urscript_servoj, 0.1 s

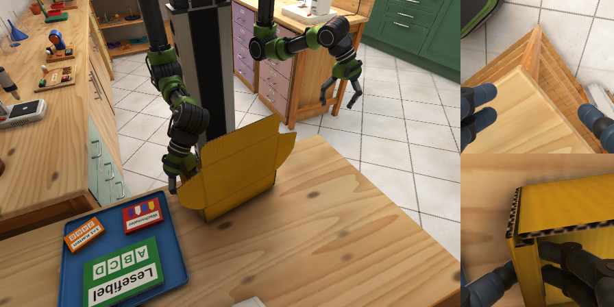R joints 1 2 100 -35 -86 -96, 526 -283 813, 19 8 -98, -12 99 6, 5, tips 0 -14 144, 12 8 145, -12 9 145. L joints 12 -9 128 -15 -82 -144, 446 305 911, 11 -14 -98, 68 74 -3, 70, tips 0 44 145, 12 -43 147, -12 -43 147. Torso joints 636. Base. Camera 1006 -332 1407, -68 26 -69, 40 92 -5
servoj([0.0238, 0.0322, 1.7411, -0.6121, -1.4950, -1.6707]) # right
rq_move(245) # right
set_thumb([0.000, -0.014, 0.144]) # right
set_index([0.012, 0.008, 0.145]) # right
set_middle([-0.012, 0.009, 0.145]) # right
servoj([0.2115, -0.1519, 2.2279, -0.2544, -1.4318, -2.5067]) # left
rq_move(114) # left
set_thumb([0.000, 0.044, 0.145]) # left
set_index([0.012, -0.043, 0.147]) # left
set_middle([-0.012, -0.043, 0.147]) # left
set_torso([0.636])
set_base([0.000, 0.000, 0.0000])

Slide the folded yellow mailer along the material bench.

servoj([0.0549, 0.0452, 1.7234, -0.6007, -1.4598, -1.7011]) # right
rq_move(255) # right
set_thumb([0.000, -0.006, 0.140]) # right
set_index([0.012, 0.005, 0.142]) # right
set_middle([-0.012, 0.001, 0.142]) # right
servoj([0.2261, -0.1610, 2.2324, -0.2495, -1.4044, -2.5296]) # left
rq_move(115) # left
set_index([0.012, -0.042, 0.147]) # left
